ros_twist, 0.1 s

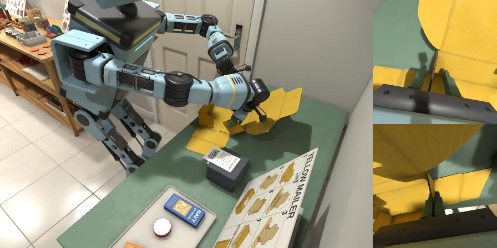R 575 -74 60, -39 5 -92, -16 -99 1, 2. L 614 154 59, 60 -10 -79, -16 -99 0, 40. Base. Camera 625 -886 715, -23 74 -64, 96 29 0

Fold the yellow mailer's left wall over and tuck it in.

right_twist: {linear: {x: -0.026, y: 0.010, z: -0.008}, angular: {x: -0.06, y: -0.49, z: 0.00}}
right_gripper: {position: 0.000}
left_twist: {linear: {x: -0.094, y: 0.012, z: 0.123}, angular: {x: 0.05, y: 0.36, z: 0.00}}
left_gripper: {position: 0.040}
cmd_vel: {linear: {x: 0.000, y: 0.000}, angular: {z: 0.00}}
